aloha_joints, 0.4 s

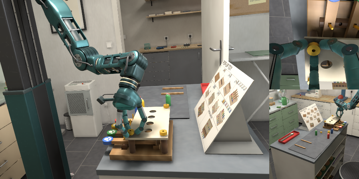R joints 28 27 69 -40 -94 -94, 443 -273 112, 0 1 -100, 47 88 1, 27, tips 0 -23 152, 18 10 152, -19 11 152. Torso joints 827. Base. Camera 612 -960 466, -19 94 -28, 98 17 -10
[0.493, 0.468, 1.201, -0.692, -1.645, -1.643, 0.19, 0.000, -0.023, 0.152, 0.018, 0.010, 0.152, -0.019, 0.011, 0.152, 0.827, 0.000, 0.000, 0.000]

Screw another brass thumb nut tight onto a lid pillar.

[0.562, 0.285, 1.491, -0.379, -1.190, -2.545, 0.18, 0.000, -0.020, 0.152, 0.018, 0.010, 0.153, -0.018, 0.010, 0.153, 0.827, 0.000, 0.000, 0.000]
